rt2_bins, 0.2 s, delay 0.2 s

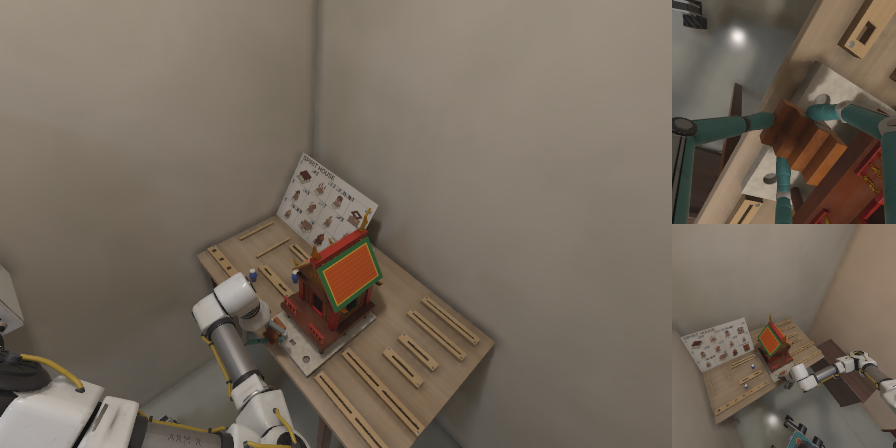R 464 -256 76, 22 -9 -97, 90 -36 23, 42, tips 0 -18 198, 27 16 199, -28 16 199. Base. Camera 69 -596 1037, 67 27 -69, 44 -90 7

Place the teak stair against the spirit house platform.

0 129 124 126 128 128 128 216 128 128 128 128 128 128 129 129 128 128 128 128
